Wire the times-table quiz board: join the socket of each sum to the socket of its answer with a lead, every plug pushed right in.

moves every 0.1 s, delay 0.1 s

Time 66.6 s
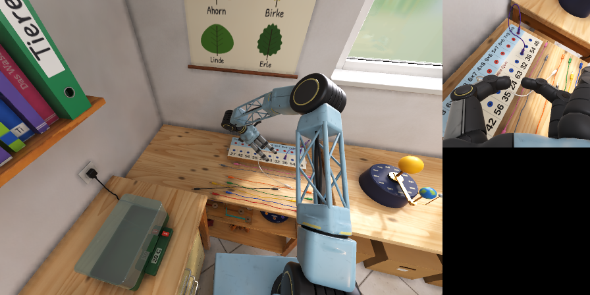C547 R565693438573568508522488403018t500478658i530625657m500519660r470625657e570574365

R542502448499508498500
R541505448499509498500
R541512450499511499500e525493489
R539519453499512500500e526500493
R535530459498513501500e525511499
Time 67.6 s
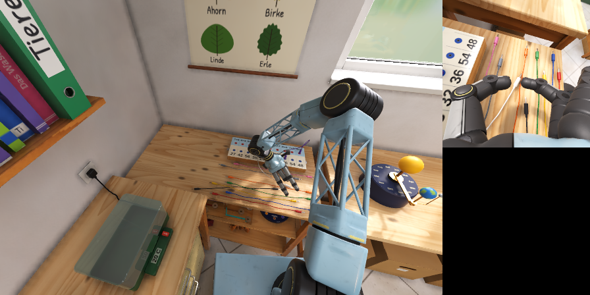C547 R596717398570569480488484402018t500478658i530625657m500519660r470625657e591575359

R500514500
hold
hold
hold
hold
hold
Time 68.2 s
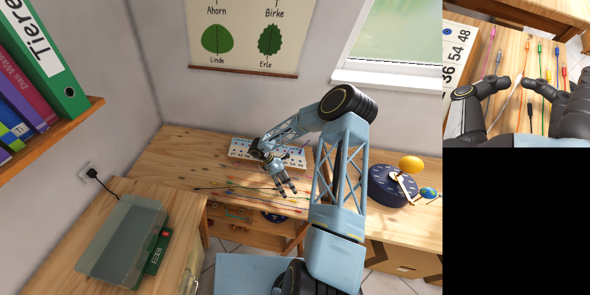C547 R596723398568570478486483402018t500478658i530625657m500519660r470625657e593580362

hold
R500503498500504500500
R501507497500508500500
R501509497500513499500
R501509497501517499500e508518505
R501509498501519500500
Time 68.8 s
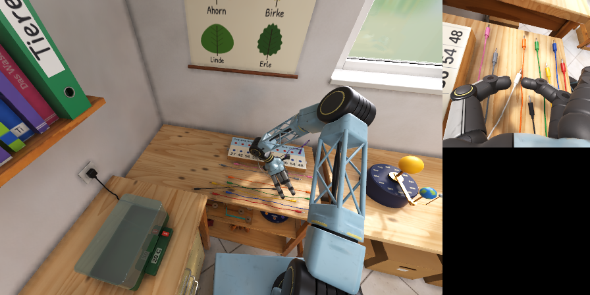C547 R596725397566570471475484405018t500478658i530625657m500519660r470625657e593584363

R503510497500518500500
R503513496500515500500
R503518494500512500500
R505517494
R505514495500502500500
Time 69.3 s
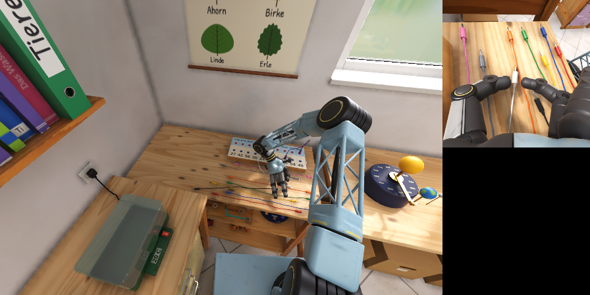C547 R597731395555570454449484416018t500478658i530625657m500519660r470625657e598593365

R502507497
hold
R500501500
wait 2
R500500499t500503500m500497500
R500499499t500504500m500495500
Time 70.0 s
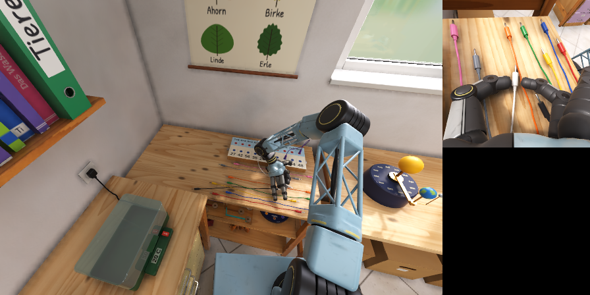C547 R598735394554570453447485417017t500479657i530625657m500519660r470625657e599596366

hold
Rt500504500m500495500
Rm500495500
Rt500503500m500495500
Rt500504500m500495500
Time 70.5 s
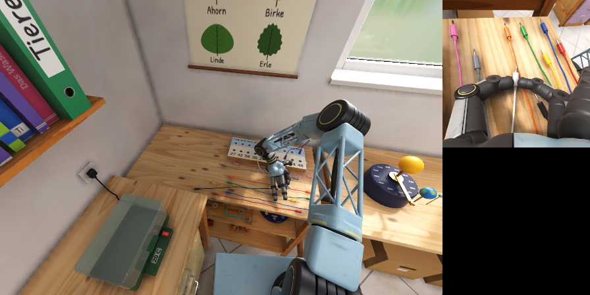C547 R598735393554570453447484417006t500484658i530625657m500512660r470625657e599596365

Rt500504497i500497502m500492495r500497502
Rt500509494i500494505m500484489r500493506
Rt500513491i500493506m500477483r500492506
Ri500492506m500478484r500492506
Rt500515491i500492506m500476484r500492506
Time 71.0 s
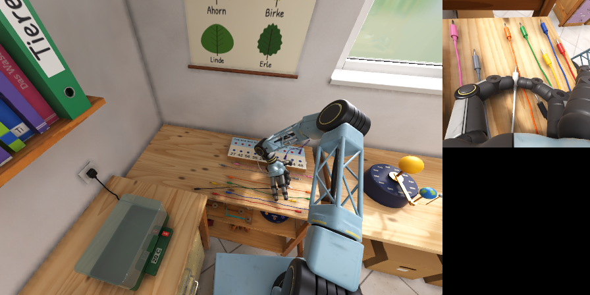C547 R598735393554570453447484417005t500484658i530618662m500512661r470617663e599596366

Ri500492506r500492505
Ri500492505r500492505
Rt500516490i500492505r500492505
Ri500492505m500476483r500492505
R500498500i500492505m500475483r500492505
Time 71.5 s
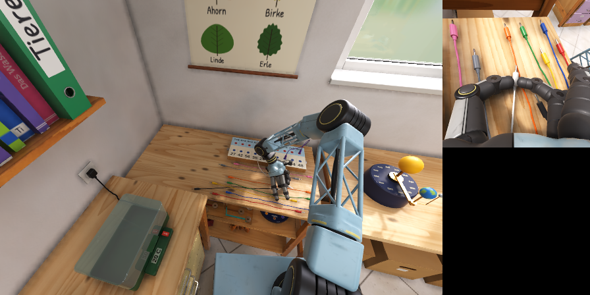C547 R598734393554570452447484417004t500484658i530606671m500512661r470612666e599596365

R500490500
R500478501502499500500i500497501r500492505
R497465503505498502500r500492504
R492457506508496505500i500499500r500493504
R482456513512494508500i500497501r500494503
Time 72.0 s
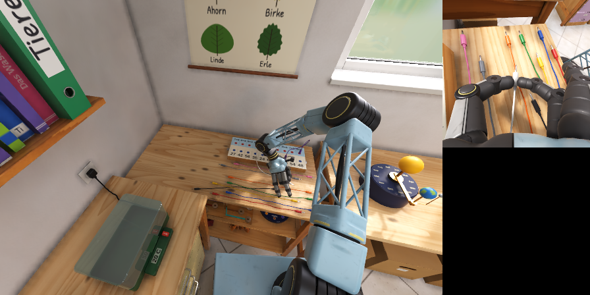C547 R597724394553573457449487415004t500484659i530599675m500511661r470601673e599587362

R474461521514493511500i500496502r500495503e508457473
R468469526514494514500
R467478529514494516500
R465485531514494518500
R464490531514495520500
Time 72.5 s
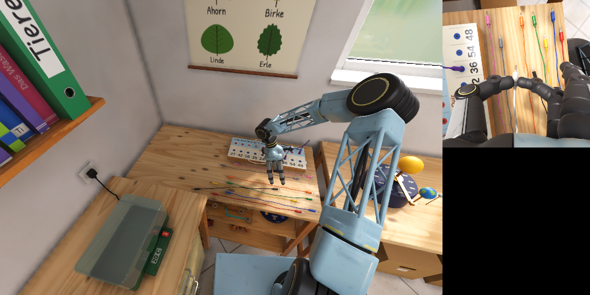C547 R582708407539591483461499408004t500484659i530595677m500511661r470595676e603567350

R465494531514497521500
R465497531514497522500
R465499531514498523500
R466501530513499524500e536522490
R467501530512500525500e538530492
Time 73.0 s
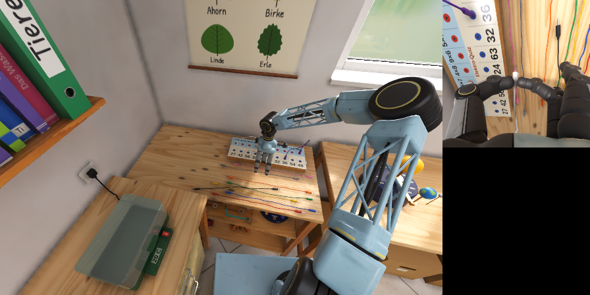C547 R563705424504600508465509407004t500484659i530595677m500511661r470595676e613567343

R467502531512501525500e538536494
R467503531512502525500
R467505532511504525500
R468508533509505526500
R470511533508506525500e525562505
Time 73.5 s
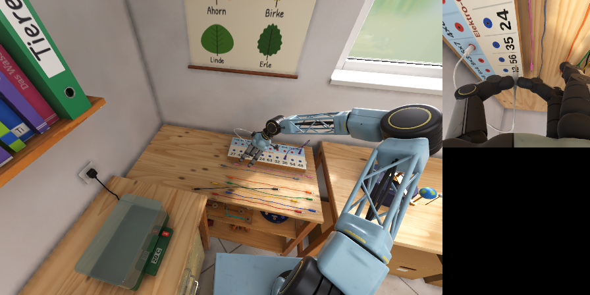C547 R544706441464589527457510410004t500484659i530595677m500511661r470595676e629585341

R477516532506507522500e518561506
R484519529504507518500e513558506
R492520521502506513500
R499517514502504508500
R501511506
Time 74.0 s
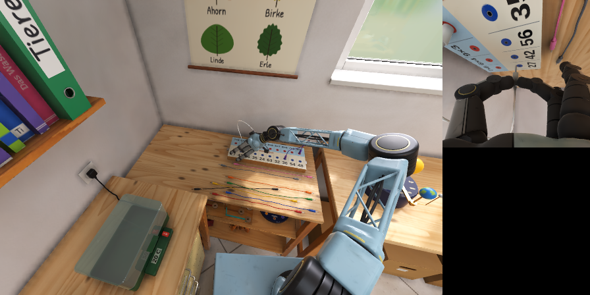C547 R535713455442573538446501416004t500484659i530595677m500511661r470595676e637613344

R500505502501501501500
hold
hold
hold
hold
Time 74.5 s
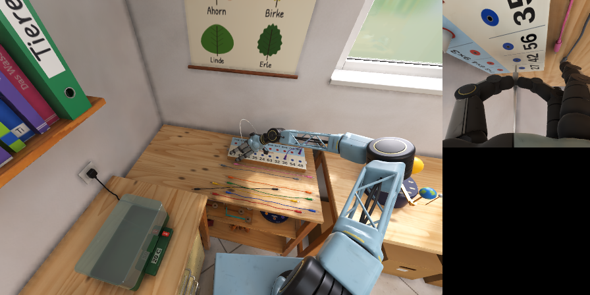C547 R535715456442571539445501417004t500484659i530595677m500511661r470595676e638618344

hold
hold
hold
hold
hold
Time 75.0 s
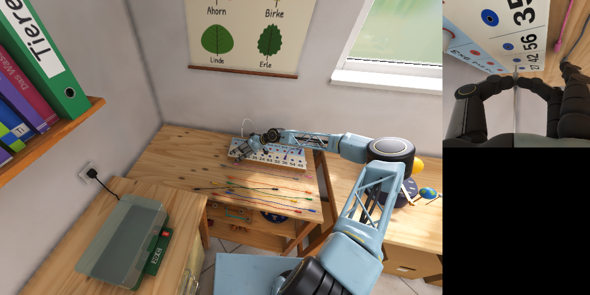C547 R535715456442571539445501417004t500484659i530595677m500511661r470595676e638618344

hold
hold
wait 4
R500501499
R500502499501499501500
R500504499502499502500
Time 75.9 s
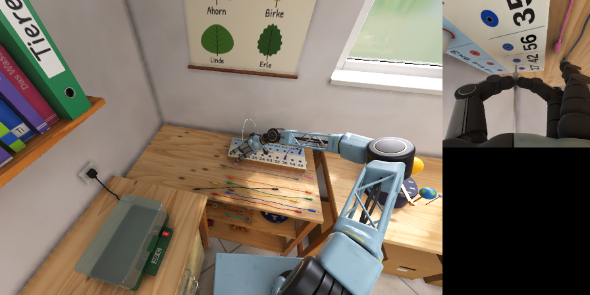C547 R535716456442571539445501417004t500484659i530595677m500511661r470595676e638618344

R500504499502499502500
R500504499
R500504500
R500504500
R500503500
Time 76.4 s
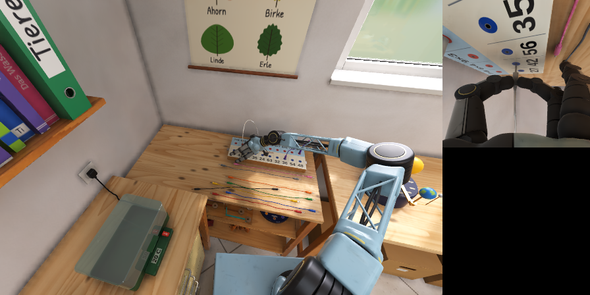C547 R535718456440569540446501416004t500484659i530595677m500511661r470595676e640622343

R500503500
R500503500
R500503500
R500503500
R500504500
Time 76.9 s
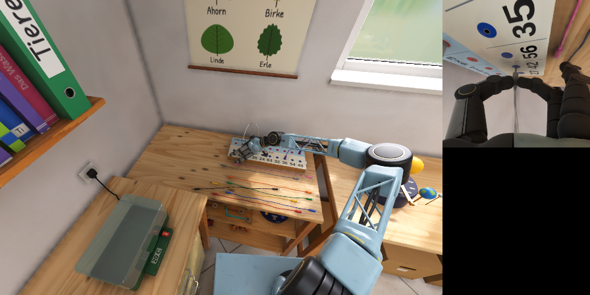C547 R535719456440569540446502416004t500484659i530595677m500511661r470595676e640624343

R500504500
R500505500
R500505500
hold
R500502500
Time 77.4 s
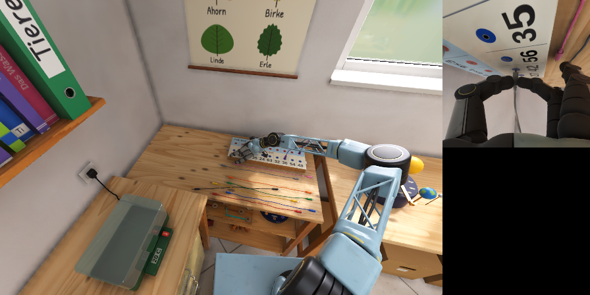C547 R535721456440569540446501416004t500484659i530595677m500511661r470595676e640625344

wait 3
Rt500512493m500481488
Rt500504498m500493497
Rt500499500m500500501
Rm500501500
Rt500499500
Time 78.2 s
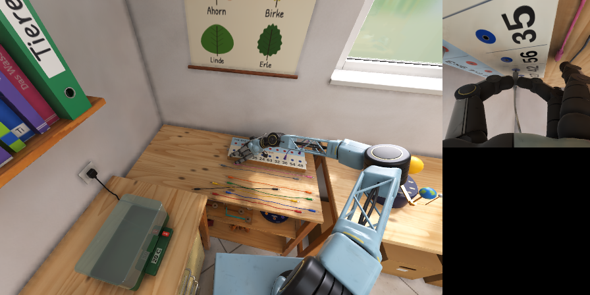C547 R535721456440569540446501416005t500484659i530595677m500511661r470595676e640625344

Rt500498500m500502500
Rt500496500i500502499m500504500r500502499
Rt500495499i500516491m500506499r500515492
Rt500498500i500519489r500517491
Ri500519488r500516490
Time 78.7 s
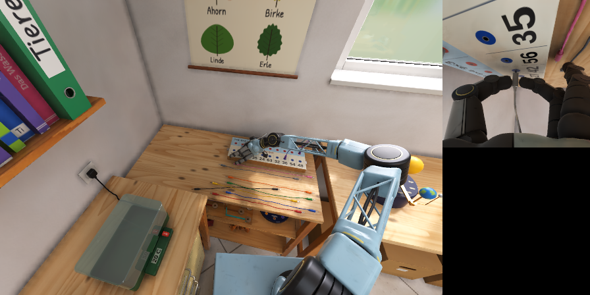C547 R535721456440569540446501416014t500480658i530604672m500516661r470604672e640625344

R500499500i500515489m500501500r500515489
R498495500498500500500i500511492r500512490
R496491501496501501500i500507494r500509493
R495489503495501501500
R495491503495501501500
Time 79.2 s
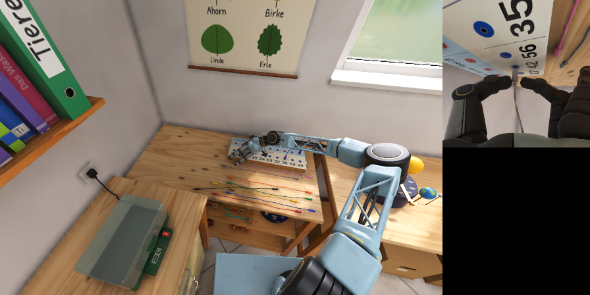C547 R534719456439570538445498417015t500480658i530623658m500518660r470624658e639624344

R496495502i500501499
hold
R500500500
hold
Rt500502500m500498500
Rt500505500m500495500
Rm500495500
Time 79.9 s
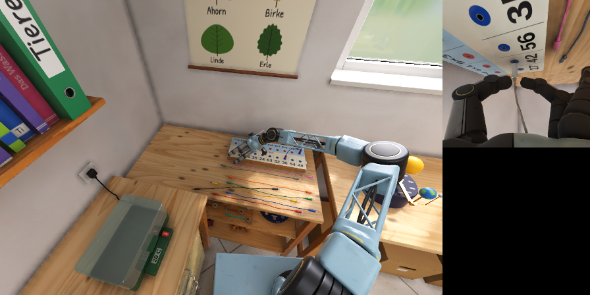C547 R533717457439571536445495417015t500480658i530624657m500518660r470624657e638623346

Rt500505500m500495500
Rt500499499m500495499
Rm500495500
Rt500502498m500497498
Rt500509496i500495504m500490494r500497502
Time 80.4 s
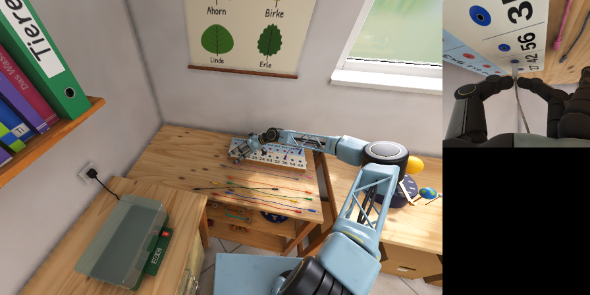C547 R533717457439571536445495417005t500483658i530624657m500511660r470624657e638623346

Rt500514493i500493506m500482488r500494505
Rt500516491i500492506m500478485r500493506
Rt500516490i500492506m500477484r500492506
R499503500t500516490i500492506r500492506
R499506500i500492505m500476484r500492506
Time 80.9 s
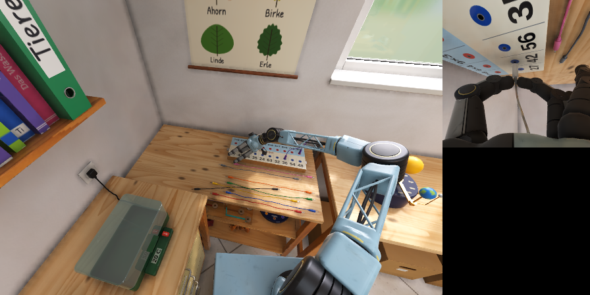C547 R533717457439571536445495417004t500484659i530616664m500511661r470617664e638623345

R499508500t500516490i500492505r500492505
R501509499t500515492i500492505m500480487r500492505
R500511499i500492505r500495503
R500513499i500492504r500495503
R500514499i500492504
